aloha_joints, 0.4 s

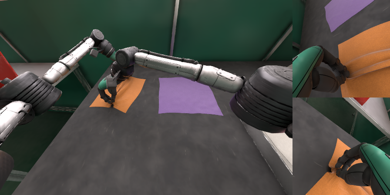R joints 105 -4 -85 72 97 -58 -18, 484 245 25, 0 2 -100, -1 100 2, 0, tips 15 50 123, 24 62 125, 6 62 123, -10 42 56, -22 42 51. L joints 97 36 -62 48 103 -87 -69, 678 250 24, -1 0 -100, -18 98 0, 0, tips 12 -45 122, 24 -48 125, 6 -58 123, -10 -43 56, -22 -42 51. Torso joints 111. Base. Head 12 28. Camera 226 19 339, 67 18 -72, 20 -98 -7
[1.695, 0.630, -1.075, 0.838, 1.804, -1.523, -1.211, 0.00, 0.012, -0.045, 0.122, 0.024, -0.048, 0.125, 0.006, -0.058, 0.123, -0.010, -0.043, 0.056, -0.022, -0.042, 0.051, 1.834, -0.065, -1.479, 1.254, 1.685, -1.004, -0.317, 0.00, 0.015, 0.050, 0.123, 0.024, 0.062, 0.125, 0.006, 0.062, 0.123, -0.010, 0.042, 0.056, -0.022, 0.042, 0.051, 0.111, 0.000, 0.000, 0.000, 0.210, 0.488]

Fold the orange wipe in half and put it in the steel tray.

[1.723, 0.622, -1.067, 0.827, 1.799, -1.549, -1.198, 0.00, 0.017, -0.060, 0.115, 0.020, -0.037, 0.120, 0.005, -0.054, 0.121, -0.011, -0.042, 0.056, -0.021, -0.042, 0.051, 1.855, -0.069, -1.456, 1.250, 1.695, -1.030, -0.311, 0.00, 0.018, 0.066, 0.116, 0.023, 0.053, 0.122, 0.006, 0.057, 0.121, -0.010, 0.042, 0.056, -0.022, 0.041, 0.051, 0.111, 0.000, 0.000, 0.000, 0.210, 0.488]
